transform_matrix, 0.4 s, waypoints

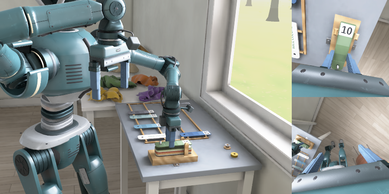R 376 -179 412, 0 0 -100, 0 -100 0, 110. L 360 224 79, 0 0 -100, 70 -72 0, 39. Base. Camera 869 -810 668, -49 81 -33, 85 53 3
right matrix: 1.000 0.000 0.001 0.376 0.000 -1.000 0.001 -0.179 0.001 -0.001 -1.000 0.412; gripper: 0.110
left matrix: 0.715 0.699 0.001 0.360 0.699 -0.715 0.004 0.224 0.003 -0.002 -1.000 0.079; gripper: 0.039
base: 0.000 0.000 0.000

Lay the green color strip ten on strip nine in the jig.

right matrix: 1.000 0.000 0.000 0.376 0.000 -1.000 0.001 -0.179 0.000 -0.001 -1.000 0.412
left matrix: 0.715 0.699 0.002 0.360 0.699 -0.715 0.003 0.224 0.004 -0.001 -1.000 0.068; gripper: 0.052
